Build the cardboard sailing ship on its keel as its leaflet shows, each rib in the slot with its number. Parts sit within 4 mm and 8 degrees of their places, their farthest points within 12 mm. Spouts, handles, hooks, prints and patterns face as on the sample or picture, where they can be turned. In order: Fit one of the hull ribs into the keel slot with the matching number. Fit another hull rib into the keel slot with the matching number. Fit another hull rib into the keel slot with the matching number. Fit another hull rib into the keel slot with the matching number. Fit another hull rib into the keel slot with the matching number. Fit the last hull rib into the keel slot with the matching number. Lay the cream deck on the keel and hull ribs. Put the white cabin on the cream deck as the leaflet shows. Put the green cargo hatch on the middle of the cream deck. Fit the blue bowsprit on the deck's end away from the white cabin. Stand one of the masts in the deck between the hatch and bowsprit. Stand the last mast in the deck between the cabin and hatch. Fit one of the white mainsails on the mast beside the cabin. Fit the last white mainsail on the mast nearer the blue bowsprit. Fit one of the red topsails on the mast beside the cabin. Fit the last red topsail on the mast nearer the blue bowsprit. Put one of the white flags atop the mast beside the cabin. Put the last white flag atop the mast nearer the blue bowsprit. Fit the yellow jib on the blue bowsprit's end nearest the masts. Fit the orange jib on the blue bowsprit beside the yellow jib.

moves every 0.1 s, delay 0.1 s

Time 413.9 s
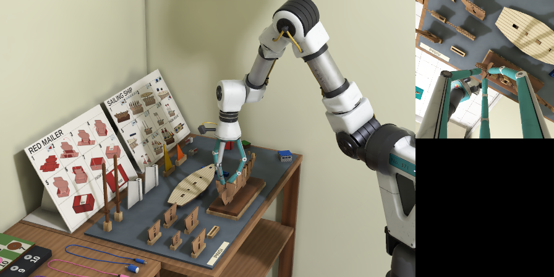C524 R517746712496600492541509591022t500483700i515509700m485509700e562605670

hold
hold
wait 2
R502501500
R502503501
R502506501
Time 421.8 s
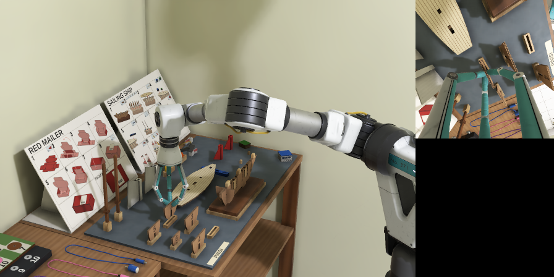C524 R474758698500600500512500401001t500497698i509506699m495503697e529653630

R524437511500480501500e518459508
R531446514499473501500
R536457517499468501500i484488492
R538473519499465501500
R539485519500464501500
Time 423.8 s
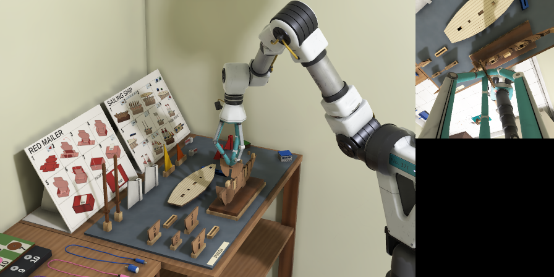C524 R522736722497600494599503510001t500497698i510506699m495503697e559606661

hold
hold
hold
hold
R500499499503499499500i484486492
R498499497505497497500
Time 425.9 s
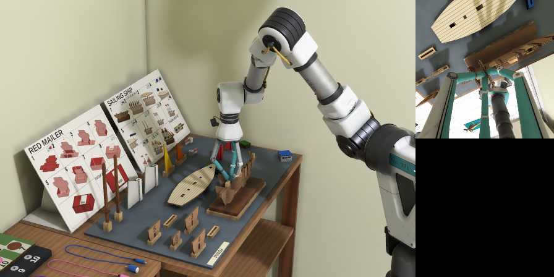C524 R521750722502600502599498514000t500497698i510505699m495503697e552611663

Ri483487492
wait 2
R501500500t500509496i487490494m509494496
R501498500501500500500t500503499i496497498m503498499
R501498499t500499500i501500500m499500500
R500498497t500499500i501500500m499501500
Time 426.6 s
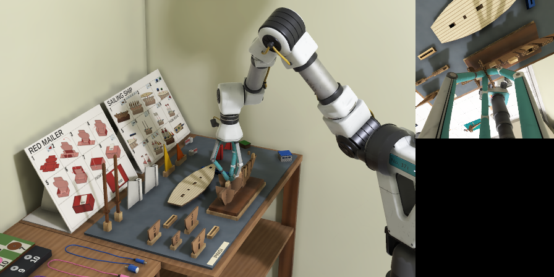C524 R521750722502600502599498514002t500497698i511506699m495504697e552611663

R500498496t500498500i501500500m498501500
R499498495t500498500i501500500
R499499495t500492501i504502500m493503501
R500499495t500488501i506503500m488504502
R500499496i506503500m484504503
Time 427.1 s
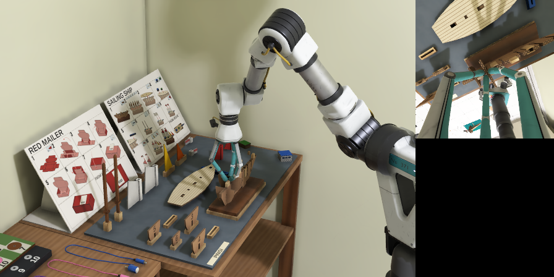C524 R520750721502600503599498514011t500490699i515508699m496507696e552612662

R501498497i502501500m482503504
R502495500i498499500m496501501
R503492503i496498500m504499500
R505488506502501500500m506498500
R506485508504502499500
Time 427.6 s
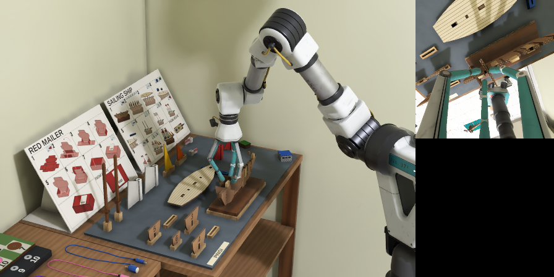C524 R521749721502600503599498514024t500483699i516509699m483510699e553611661

R507488508506503498500
R507493508506503498500
hold
R504499503503501499500
hold
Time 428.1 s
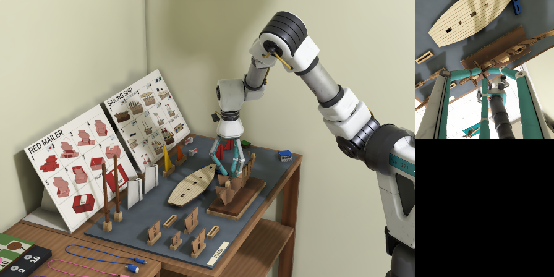C524 R523746724504600509599495510022t500483699i515508699m485509700e553612655

hold
hold
R501501501
R501504502499501500500
R501507501
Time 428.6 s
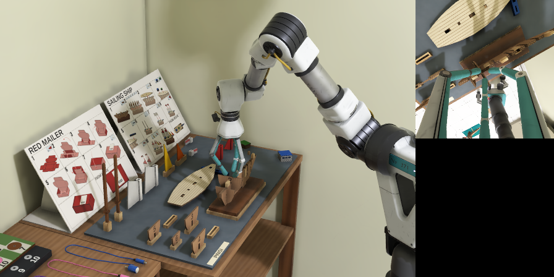C524 R523746724504599510599495510022t500483699i515508699m485509699e552612655

R501509501
R501512500
R501513500
R502514500t500500501
R502513500
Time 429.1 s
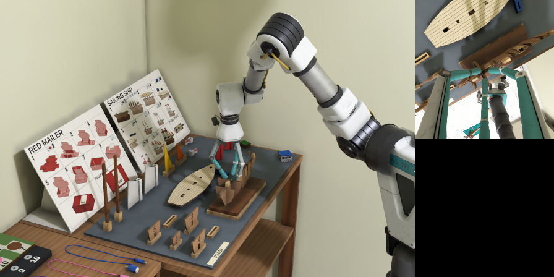C524 R523750724505599509599495509022t500483699i515508699m484509699e551613657

R502512500
R502510500
R502507500
Rt500499500
hold
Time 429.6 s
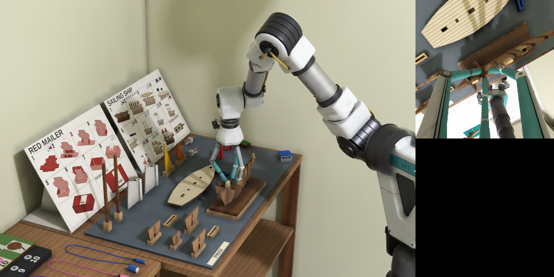C524 R523752724504599509599495509021t500484699i515508699m485509699e550614660

Rt500498501m500499501
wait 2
R502497500
R502489500t500497501i501501500m499499501
R501481500t500497501m498500501
R501476499t500499500
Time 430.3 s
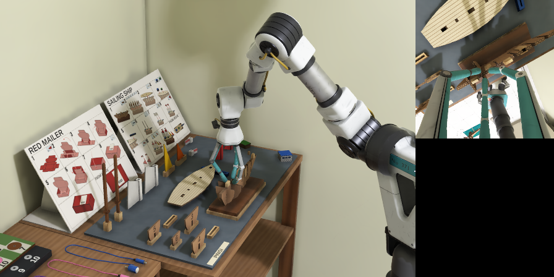C524 R523752724504600509599495509022t500482700i515508699m485508700e550614659

R498480494500502501500
R492488488500505501500t500501499
R482495477499510501500m500500499
R471498467498514502500
R464499458497518502500
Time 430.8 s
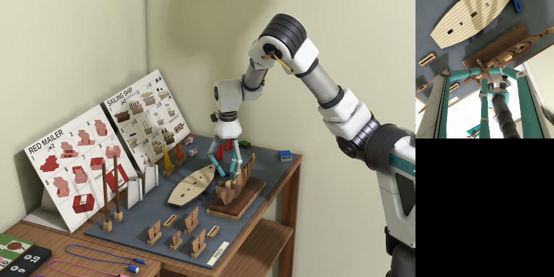C524 R520746721504600509600496505024t500481699i516509699m484509700e551614652

R461500454497520503500
R460505453496521503500
R460511453496521503500
R462522456496519503500
R467530460497517502500
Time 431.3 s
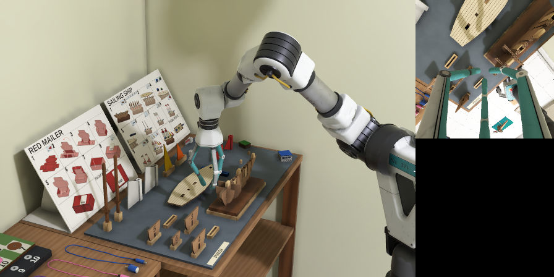C524 R504747703503600504597498478024t500482699i516509699m484509699e547622638

R474531468498514502500
R481526476498511502500
R490516486
hold
hold
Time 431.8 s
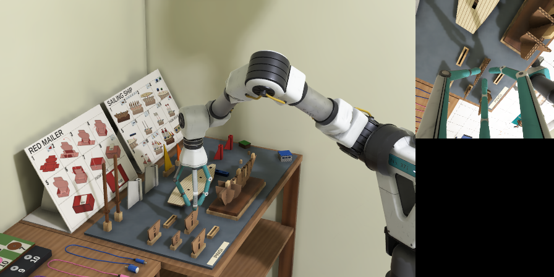C524 R493758691501600501591499460024t500481699i516509699m484509699e541631633

hold
R501499500
hold
R500501499
R499506497500500501500
R499511497
R500513498
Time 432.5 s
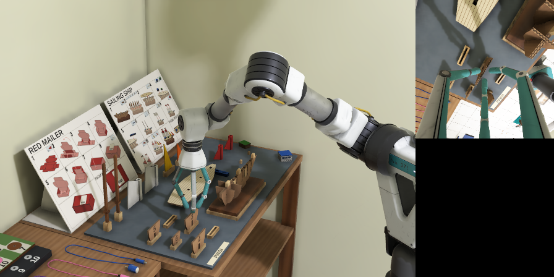C524 R492760690500600500591500459024t500482699i516509699m484509699e541631633

R501513499i499499500
R501510499t500505499i493496498m506497498
R501506500t500501500i498499500m501500500
Rt500504501i497498501m503499501
R501500499t500503501i498499501m502499501
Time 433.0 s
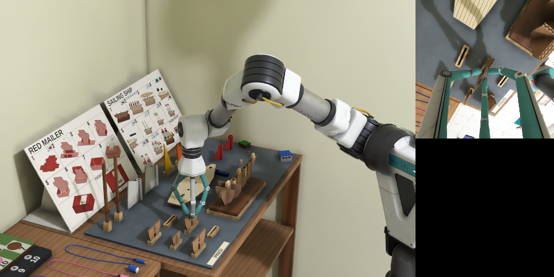C524 R491765690500600500591500459016t500484699i512507698m487507698e539633634

Rt500504500i496498500
Rt500506500i495497500m504498500
Ri496497500m504498500
Rt500501500i499500500m504498500
Rm504497500
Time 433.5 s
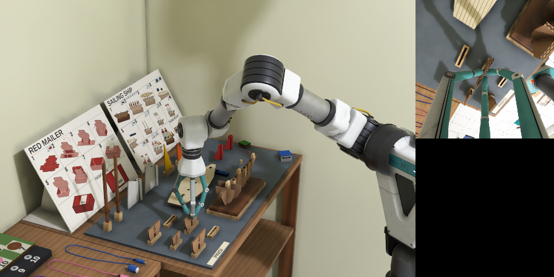C524 R491765690500600500591500459008t500490700i508505700m491506699e539633634

Ri500500499m504497500
Rt500505498i496497498m503498498
Rt500511496i489493495m509494495
Rt500516494i483489492m515490492
R502494500t500516494i482489492m517489492
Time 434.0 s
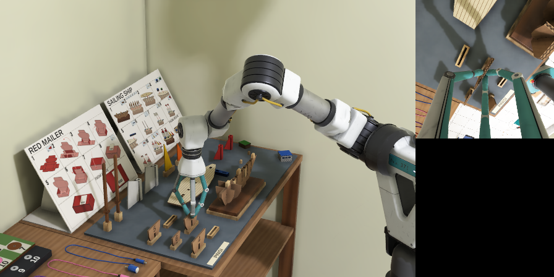C524 R491765690500600500591500459003t500490699i506505699m495505699e539633634

R502485500
R503470501500498500500
R505453504500496500500
R509442509500490500500
R515437516500483500500
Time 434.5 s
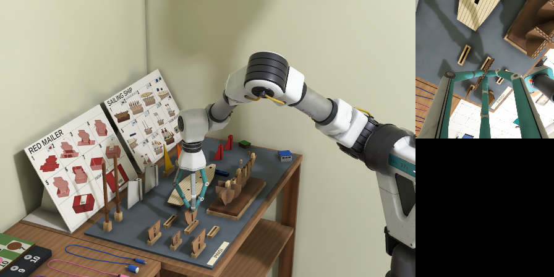C524 R492758690500600500592500461001t500491699i504504698m495504698e542630633

R521441524500476500500
R526450530500471500500
R528464533500467500500
R529480535500465500500
R529491535501465499500
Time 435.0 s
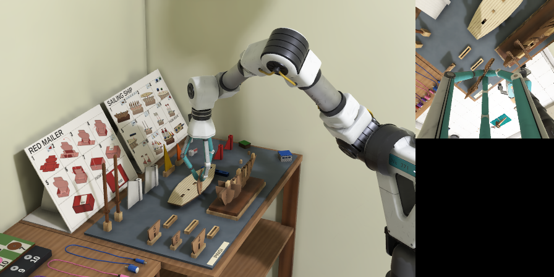C524 R499736699499600500600501492001t500491699i504504698m495504698e553616639

R530497535501465499500
R529498535501464500500
R530499535500464500500
R530499535500464500500e509489541
R530499535500464499500e503495530
